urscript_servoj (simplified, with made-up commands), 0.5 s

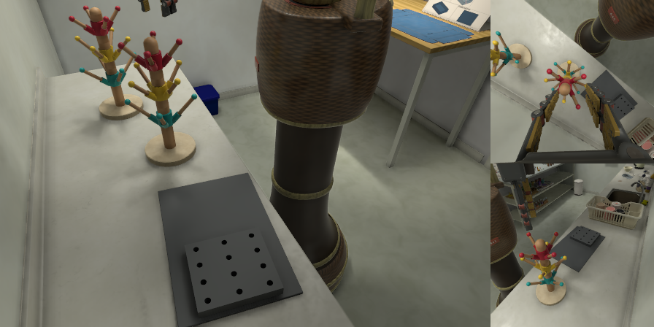R joints -11 1 27 112 1 41 -45, 473 89 454, -1 1 -100, -82 58 1, 60. Torso joints 535. Base. Camera 385 1003 697, -11 -75 -65, -99 15 -1
servoj([-0.1854, 0.0182, 0.4634, 1.9481, 0.0240, 0.7117, -0.7864])
rq_move(138)
set_torso([0.535])
set_base([0.000, 0.000, 0.0000])

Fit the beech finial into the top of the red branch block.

servoj([-0.1848, 0.0184, 0.4632, 1.9476, 0.0243, 0.7125, -0.7873])
set_base([0.000, 0.000, -0.0001])
